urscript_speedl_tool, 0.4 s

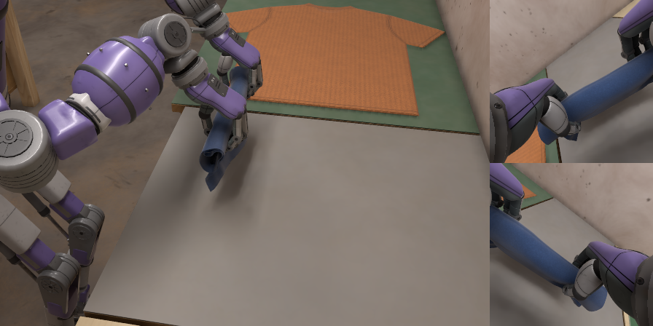R -38 551 766, -8 100 1, 98 8 -16, 15, tips 15 28 124, 21 58 125, 4 58 125, -13 54 122. L -12 551 931, -8 100 1, -98 -8 16, 20, tips 15 -26 125, 21 -61 126, 4 -61 125, -13 -54 122. Base. Camera 1508, 0 62 78, 100 -1 0

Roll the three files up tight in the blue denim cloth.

speedl(in_tool([0.000, 0.000, 0.000, 0.00, 0.00, 0.00]), a=5) # right
rq_move(219) # right
set_thumb([0.000, 0.000, 0.000]) # right
set_index([0.000, 0.000, 0.000]) # right
set_middle([0.000, 0.000, 0.000]) # right
set_ring([0.000, 0.000, 0.000]) # right
speedl(in_tool([0.000, 0.000, 0.000, 0.00, 0.00, 0.00]), a=5) # left
rq_move(242) # left
set_thumb([0.000, 0.000, 0.000]) # left
set_index([0.000, 0.000, 0.000]) # left
set_middle([0.000, 0.000, 0.000]) # left
set_ring([0.000, 0.000, 0.000]) # left
set_base([-0.008, -0.003, 0.000])
